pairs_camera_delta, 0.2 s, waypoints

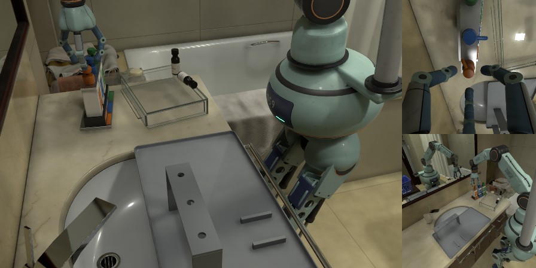R -313 -200 1058, 2 82 57, 94 18 -30, 50, tips 0 -33 146, 29 17 147, -29 17 146. Base. Camera 1413, -1 -82 -57

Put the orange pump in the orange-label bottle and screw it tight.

position x=+0 y=+0 z=+0 rotation rx=-0.1 ry=-4.8 rz=-3.3 grip=+1 thumb thumb_x=+0 thumb_y=+0 thumb_z=+0 index index_x=+0 index_y=+0 index_z=+0 middle middle_x=+0 middle_y=+0 middle_z=+0 | base forward=+0 left=+0 turn_left=+0.0
